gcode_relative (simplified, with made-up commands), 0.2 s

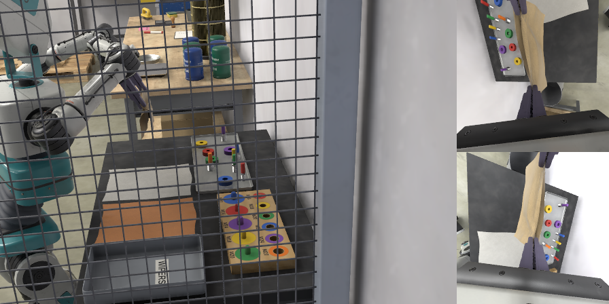R 478 72 1080, 42 -24 -88, 76 -44 48, 3. L 572 234 1078, 41 -23 -88, -77 43 -47, 2. Base. Camera -424 -1772 1756, 52 76 -40, 81 -58 -5

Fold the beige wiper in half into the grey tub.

T1 G91 G1 X-0.1 Y0.0 Z0.7 A-0.4 B-1.0 C0.2 S5.0
T2 G91 G1 X-0.6 Y-0.1 Z0.6 A-0.7 B-0.7 C-0.1 S0.0
